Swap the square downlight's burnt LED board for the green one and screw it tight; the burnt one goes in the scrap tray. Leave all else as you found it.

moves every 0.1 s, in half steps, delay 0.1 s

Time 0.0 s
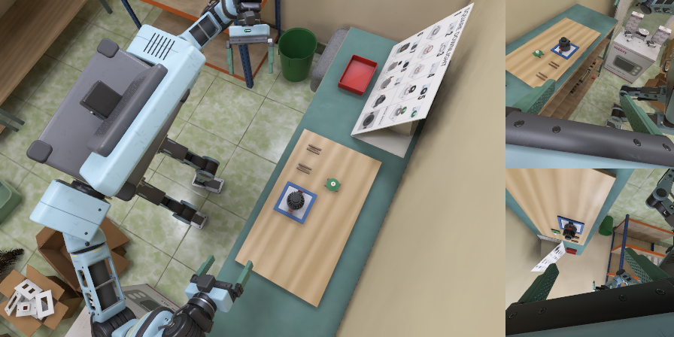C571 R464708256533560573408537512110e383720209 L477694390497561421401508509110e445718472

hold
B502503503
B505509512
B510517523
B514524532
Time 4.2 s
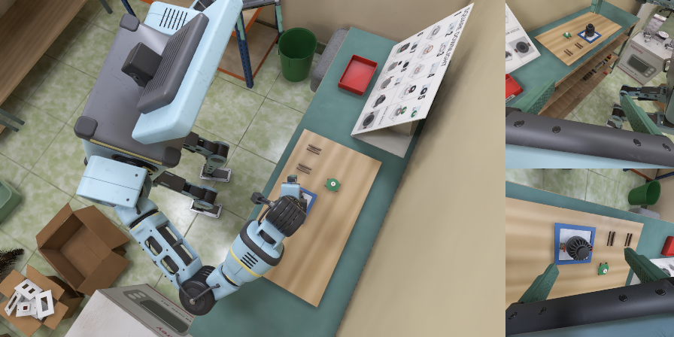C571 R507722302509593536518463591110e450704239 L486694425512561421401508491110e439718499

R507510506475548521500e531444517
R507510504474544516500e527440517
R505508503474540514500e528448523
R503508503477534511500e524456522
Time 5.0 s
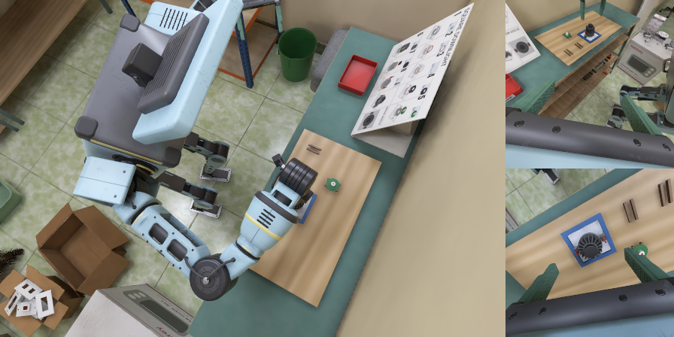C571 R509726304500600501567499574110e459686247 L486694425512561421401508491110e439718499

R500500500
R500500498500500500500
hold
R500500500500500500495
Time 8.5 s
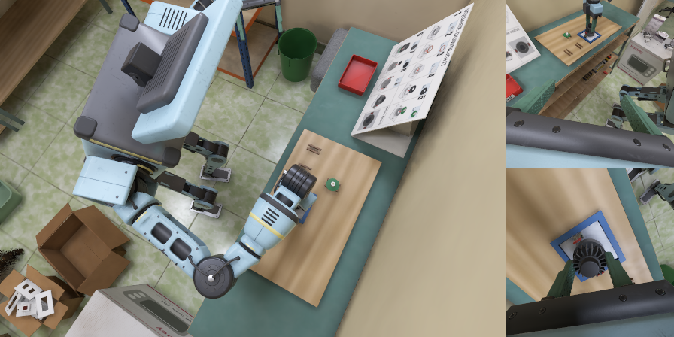C571 R510742304500600500424500564050e458693246 L486694425512561421401508491110e438718499

R500500498498398500500
R500500498500398500500e499492498
R500500498500398500500
R500500500498398500500
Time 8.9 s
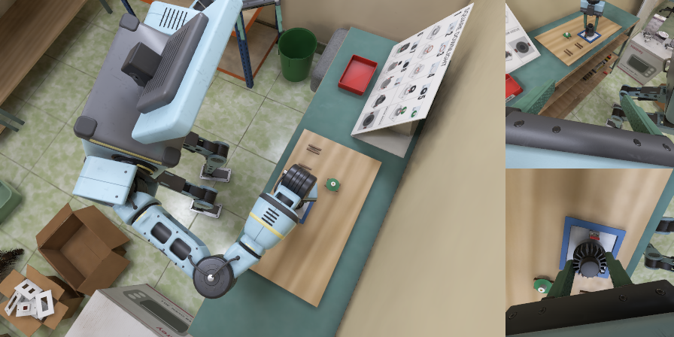C571 R510741304500600500400500492050e458692246 L486694425512561421401508491110e438718499

R500500500499398498500
R500500500500398498500
R500500500500398500500
R500502500498398500500
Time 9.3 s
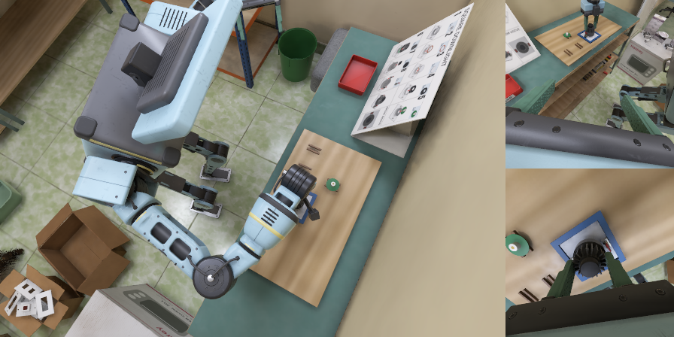C571 R510741304500600500442500418050e458692246 L486694425512561421401508491110e438718499

R500500500498398500500e499492498
R500500500500398500500
R500500500500400500500
R500500500500418498500
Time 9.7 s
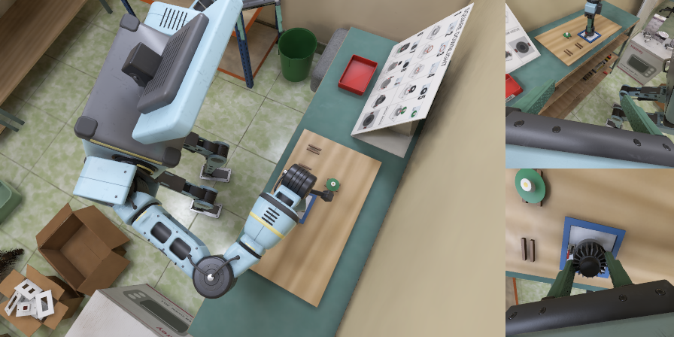C571 R510741304500600499516499401050e458691246 L486694425512561421401508491110e439718499

R500500500500440498514
R500502500500466500510
hold
hold
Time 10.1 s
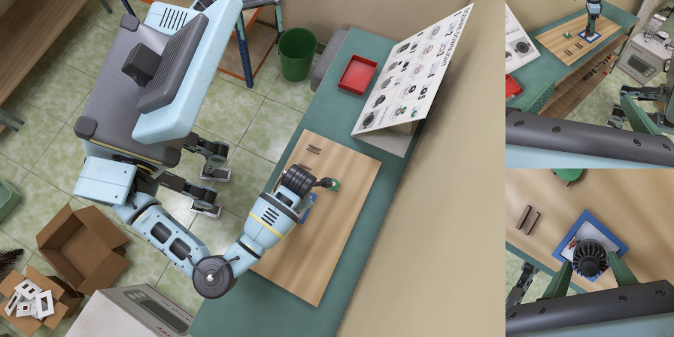C571 R510742304500600500544500410060e458691246 L486694425512561421401508491110e439718499

R500500500500504500500
R500498500500524500500
R500500500500550500500
R500500500500578500500
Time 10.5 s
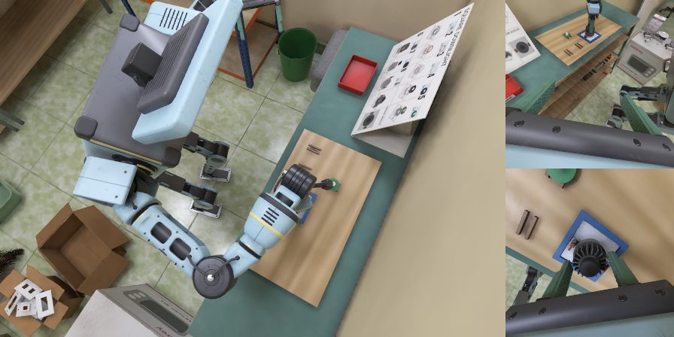C571 R510741304500600499526499403060e458692246 L486694425512561421401508491110e439718499

R500500500500596500500e500496500
R500500500500604498500
R500500500500606498500
R500500500502606500500
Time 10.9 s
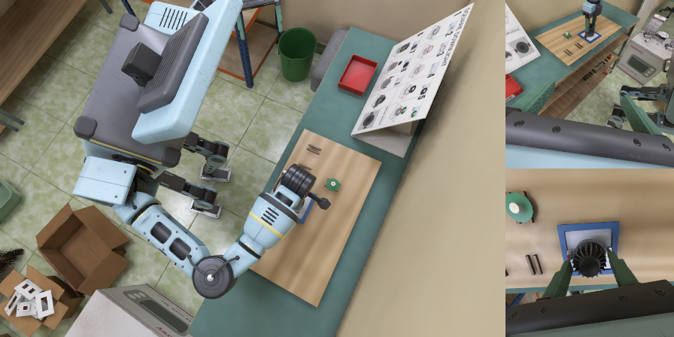C571 R510742304501600499451500413060e458692246 L486694425512561421401508491110e439718499

R502500500502606500500
R500500500500606500500
R500500500500606500500e500496500
R500500500500606500500
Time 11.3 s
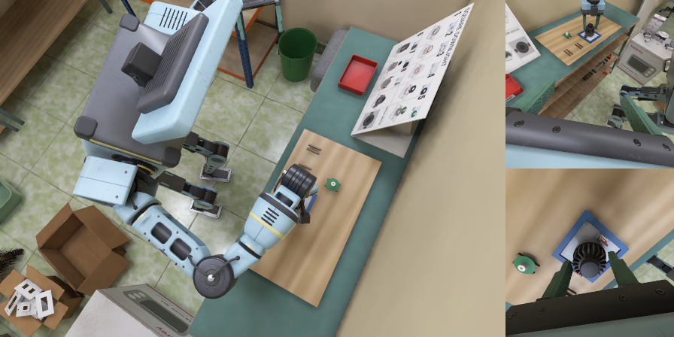C571 R510742304500600499403500475060e458692246 L486694425512561421401508491110e439718499

R500500500502606500500
R500500500502606500500
R500500500500606500500
R500500500500604500500
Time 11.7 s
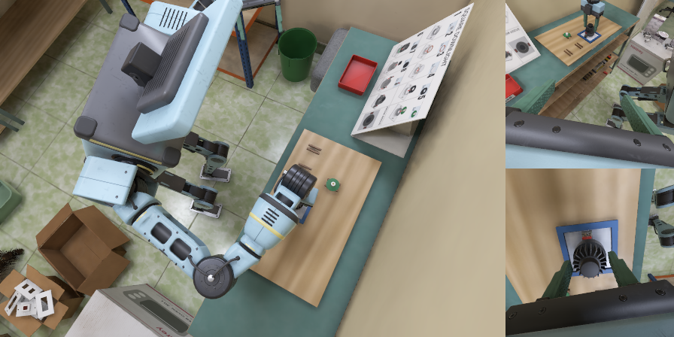C571 R510741304500600500416500554060e458693246 L486694425512561421401508491110e438718499

R500500500500604500500
R500500498500606500500e499494498
R500500500500606500500
R500500500500606500500
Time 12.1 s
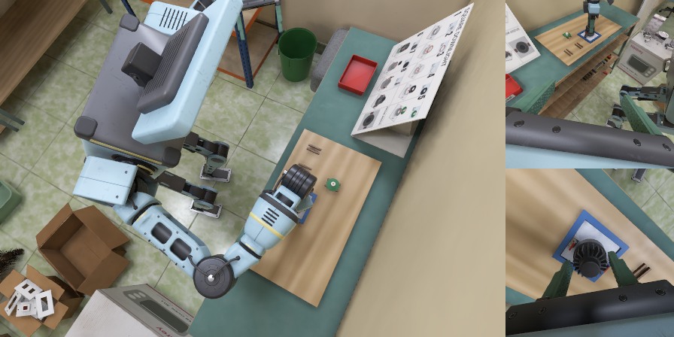C571 R510741304500600500480501598060e458692246 L486694425512561421401508491110e439718499

R500500502500606500500
R500500500500606500500
R500500500500606500500
R500500500500606500500
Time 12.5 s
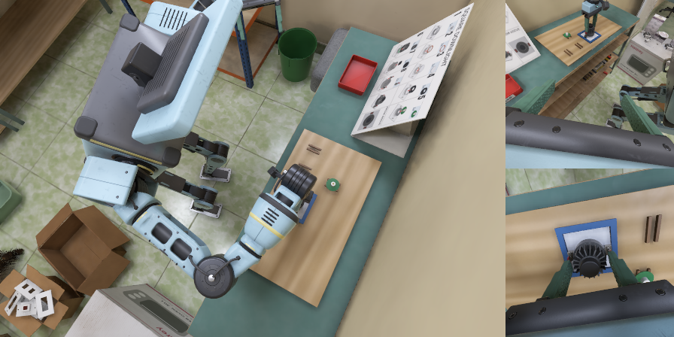C571 R510741304500600499549500587060e458693246 L486694425512561421401508491110e439718499

R500500500500606500500
R500500500500606500500
R500500500500602500500e500498500
R500500500500586500500
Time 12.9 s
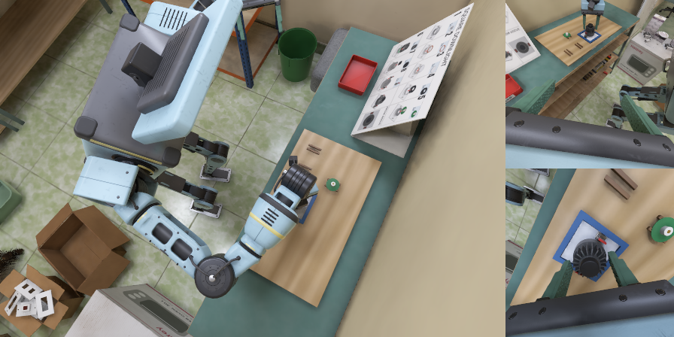C571 R510741304500600499599500516060e458694247 L486694425512561421401508491110e439718499

R500500500500564500500
R500502500500534500500
hold
hold
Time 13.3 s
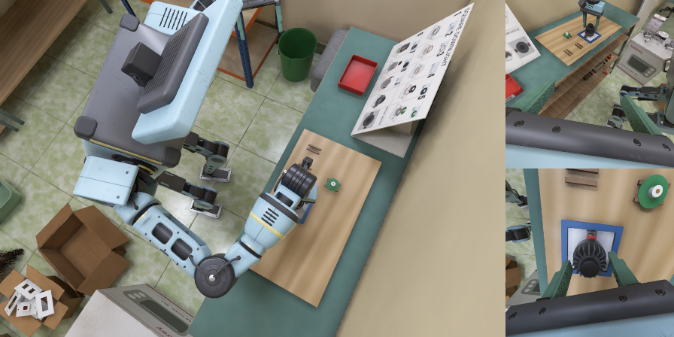C571 R510742304500600499599500486060e458694247 L486694425512561421401508491110e439718499

R498500500500500500480
hold
hold
R500500500
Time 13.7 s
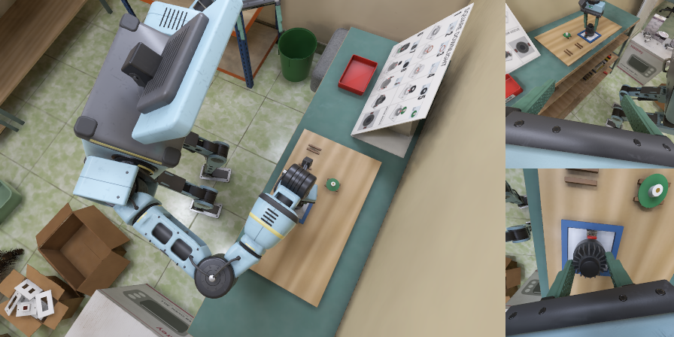C571 R510742304500600499599500486050e458694247 L486694425512561421401508491110e439718499

hold
hold
R500500500500476500500
R500500500500446500500
R500500500500422500500
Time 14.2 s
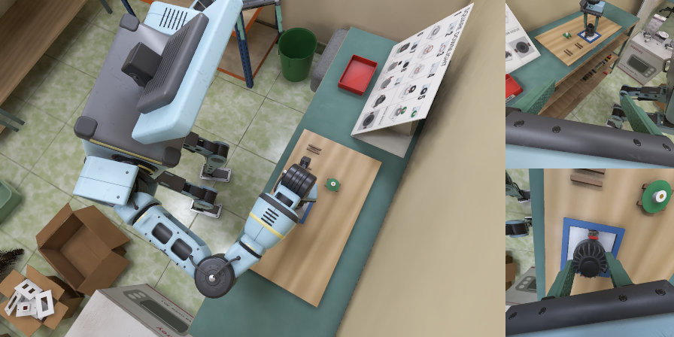C571 R510742304500600499600500505050e458694247 L486694425512561421401508491110e439718499

R500500500500404500500
R500500500500396500500e499492498
R500500500500394500500
R500500500500394500500
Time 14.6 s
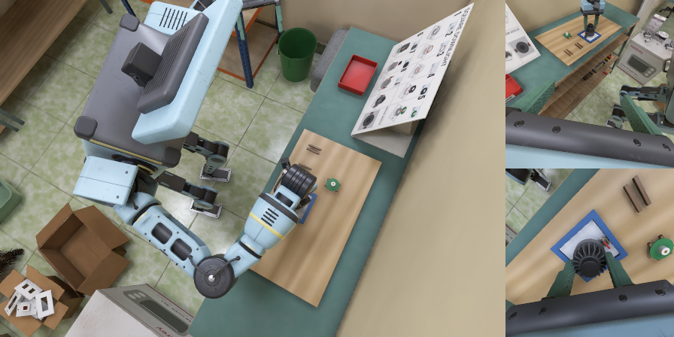C571 R510741304500600499575500566050e458694246 L486694425512561421401508491110e439718499

R500500500500394500500
R500500500500394500500
R500500500500394500500
R500500500498394500500
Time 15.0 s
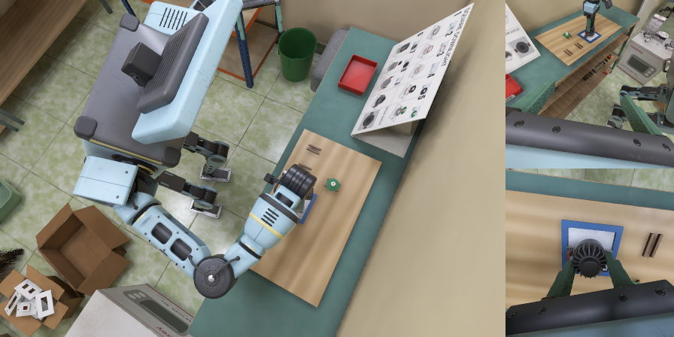C571 R510741304500600500504500600050e458693246 L486694425512561421401508491110e439718499

R500500500498394500500e499490498
R500500500498394500500
R500500500498394500500
R500500498500394500500
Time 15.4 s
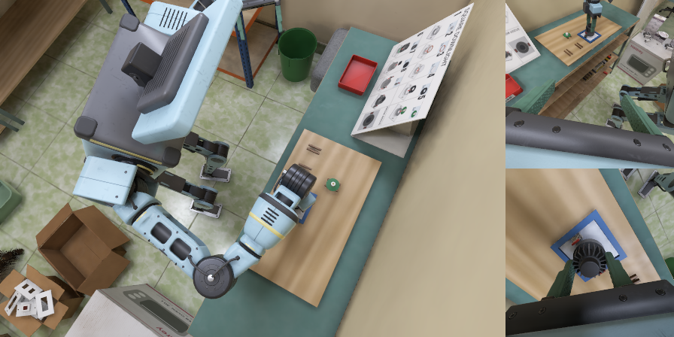C571 R510741304500600499424501565050e458692246 L486694425512561421401508491110e439718499

R500500498500394500500
R500500500498394500500
R500500500498394500500
R500500500500394500500e500494500
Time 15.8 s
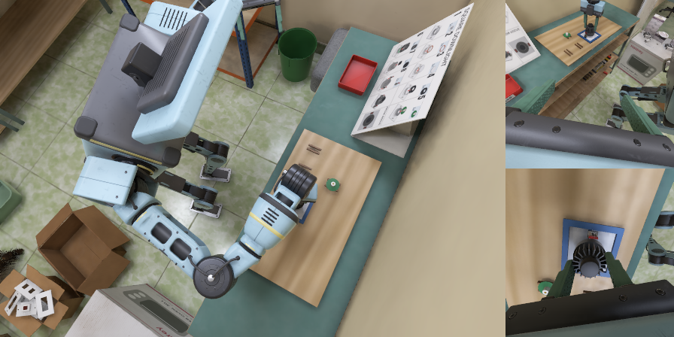C571 R510741304500600499401500489050e458692246 L486694425512561421401508491110e439718499

R500500500500394500500
R500500500500394500500
R500500500500394500500
R500500500500394500500
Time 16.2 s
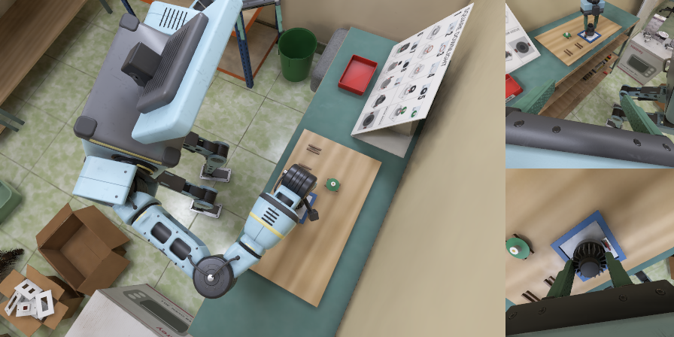C571 R510741304500600500432500427050e458692246 L486694425512561421401508491110e438718499

R500500500499394498500e499494498
R500500500499394498500
R500500500500398500500
R500500500500414500500
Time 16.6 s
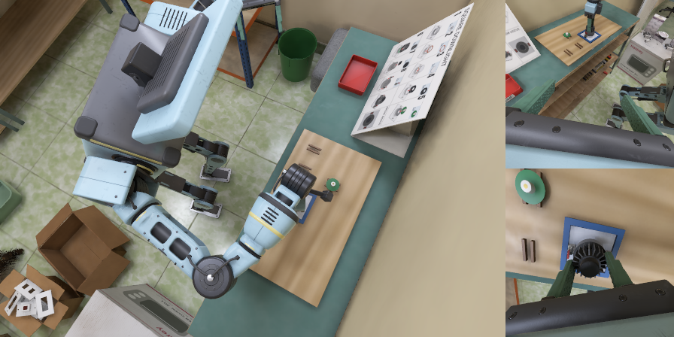C571 R510741304500600499515499401050e458691246 L486694425512561421401508491110e439718499

R500500500500436500514
R500500500500466500510
hold
hold
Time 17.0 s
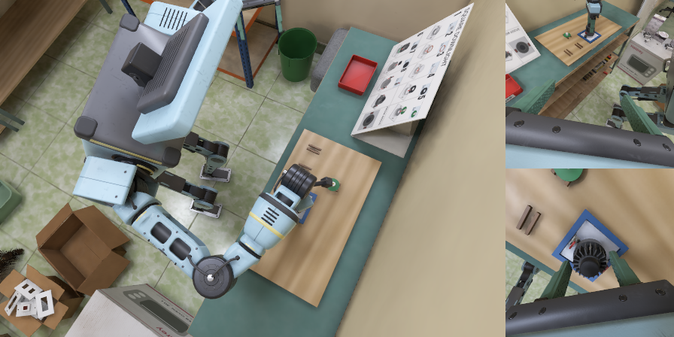C571 R510741304500600499544500410060e458691246 L486694425512561421401508491110e439718499

R500500500500504500500
R500500500500524500500
R500500500500550500500
R500500500500576500500e500496500
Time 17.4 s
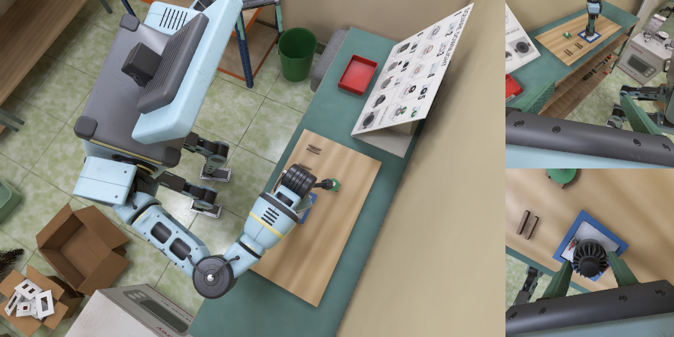C571 R510741304500600499525499403060e458692246 L486694425512561421401508491110e439718499

R500500500500596500500
R500500500500604498500
R500500500500606500500
R500500500502606500500
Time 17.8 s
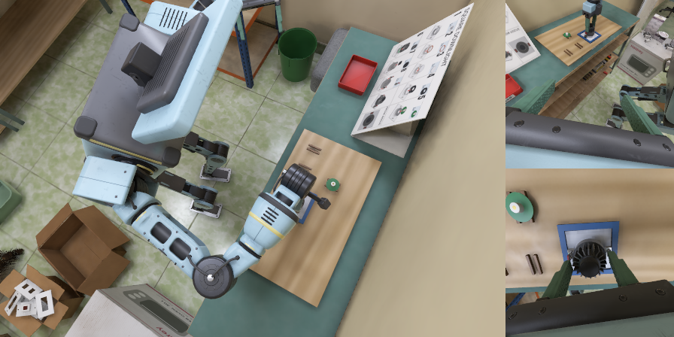C571 R510741304500600499451499413060e458691246 L486694425512561421401508491110e438718499

R500500500502606500500
R500500500500606500500e500498500
R500500500500606500500
R500500500500606500500
